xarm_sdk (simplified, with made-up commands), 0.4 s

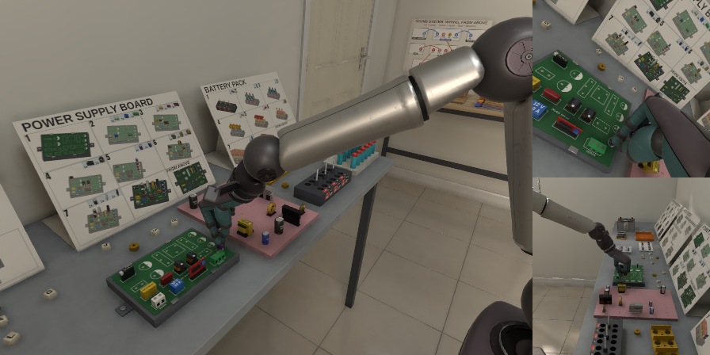R 607 166 833, -2 1 -100, 100 5 -2, 0, tips 6 43 123, 18 44 123, 6 44 73, -10 40 66, -22 39 59. Base. Camera 182 514 1251, 58 -68 -45, -76 -65 2
arm.set_servo_cartesian([606.6, 166.1, 833.1, -179.1, -0.4, 92.8])
arm.set_gripper_position(0)
arm.move_thumb(6.1, 43.1, 122.8)
arm.move_index(18.4, 43.8, 123.2)
arm.move_middle(6.0, 43.6, 73.3)
arm.move_ring(-9.8, 40.1, 65.5)
arm.move_little(-21.7, 39.2, 59.2)
base.move(0.0, 0.0, 0.0)

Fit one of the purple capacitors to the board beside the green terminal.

arm.set_servo_cartesian([607.5, 157.9, 824.8, -178.8, -0.1, 92.5])
arm.move_thumb(15.0, 43.1, 123.9)
arm.move_index(17.3, 50.2, 125.3)
arm.move_middle(6.0, 43.6, 72.8)
arm.move_ring(-9.9, 40.1, 65.6)
arm.move_little(-21.5, 39.2, 59.3)
